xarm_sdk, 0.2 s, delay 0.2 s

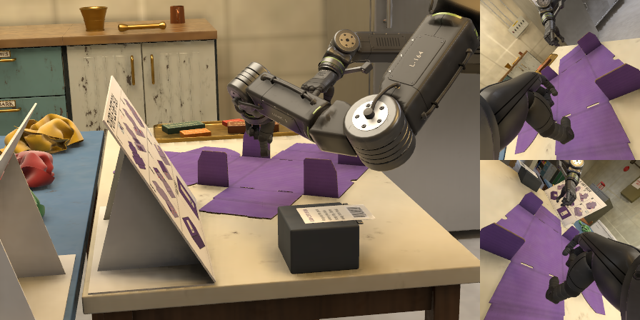R 467 -164 100, 6 21 -98, 25 94 21, 28, tips 13 11 91, 13 68 91, 5 36 63, -9 34 55, -18 32 50. L 467 162 101, 5 -21 -98, -26 94 -21, 29, tips 13 -11 90, 13 -67 91, 5 -37 63, -8 -33 55, -18 -33 50. Base. Camera -104 1609 497, 39 -89 -26, -92 -39 -3
right.set_servo_cartesian([466.6, -164.2, 100.5, 167.7, 0.0, 164.9])
right.set_gripper_position(298)
right.move_thumb(13.0, 11.2, 90.5)
right.move_index(13.1, 68.0, 91.1)
right.move_middle(4.9, 36.2, 62.8)
right.move_ring(-8.5, 33.9, 55.0)
right.move_little(-17.9, 32.3, 49.8)
left.set_servo_cartesian([466.6, 161.9, 101.1, -167.8, -0.2, -164.7])
left.set_gripper_position(301)
left.move_thumb(12.7, -11.1, 90.4)
left.move_index(13.1, -67.5, 91.4)
left.move_middle(5.0, -37.1, 62.5)
left.move_ring(-8.1, -33.5, 55.2)
left.move_little(-18.0, -32.8, 50.5)
base.move(0.0, 0.0, 0.0)

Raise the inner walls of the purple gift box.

right.set_servo_cartesian([498.6, -257.6, 69.1, 168.0, 0.1, 164.8])
right.set_gripper_position(295)
right.move_thumb(12.2, 11.6, 90.5)
right.move_middle(4.9, 36.2, 62.6)
right.move_ring(-8.5, 33.9, 54.8)
right.move_little(-17.7, 32.3, 49.8)
left.set_servo_cartesian([499.0, 254.6, 70.4, -167.9, 0.0, -164.6])
left.set_gripper_position(304)
left.move_thumb(12.7, -10.5, 89.8)
left.move_index(13.1, -67.4, 91.0)
left.move_ring(-8.1, -33.6, 55.1)
left.move_little(-17.8, -32.8, 50.6)
base.move(-0.1, 0.0, 0.0)
